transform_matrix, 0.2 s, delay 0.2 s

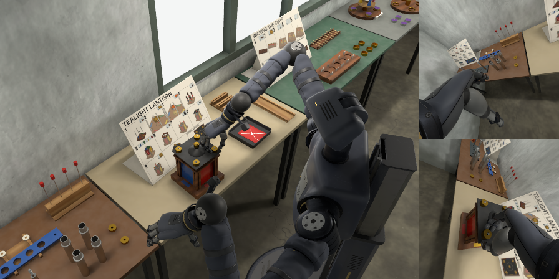R 461 -171 186, -1 -2 -100, 85 52 -1, 27, tips 15 25 124, 24 67 125, 6 68 125, -10 41 62, -22 39 58. L 442 343 348, 0 0 -100, -100 0 0, 96, tips 15 12 123, 21 -106 124, 4 -106 125, -13 -107 122, -28 -104 102. Base. Camera 205 870 1287, 18 -69 -70, -97 -26 0
right matrix: -0.521 0.854 -0.005 0.461 0.854 0.521 -0.017 -0.171 -0.012 -0.013 -1.000 0.186; gripper: 0.027; thumb: 0.015 0.025 0.124; index: 0.024 0.067 0.125; middle: 0.006 0.068 0.125; ring: -0.010 0.041 0.062; little: -0.022 0.039 0.058
left matrix: 0.001 -1.000 -0.001 0.442 -1.000 -0.001 -0.001 0.343 0.001 0.001 -1.000 0.348; gripper: 0.096; thumb: 0.015 0.012 0.123; index: 0.021 -0.106 0.124; middle: 0.004 -0.106 0.125; ring: -0.013 -0.107 0.122; little: -0.028 -0.104 0.102
base: 0.000 0.000 0.000

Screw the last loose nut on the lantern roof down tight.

right matrix: -0.895 0.445 0.000 0.462 0.445 0.895 -0.006 -0.170 -0.003 -0.005 -1.000 0.187; ring: -0.010 0.041 0.064; little: -0.021 0.039 0.059
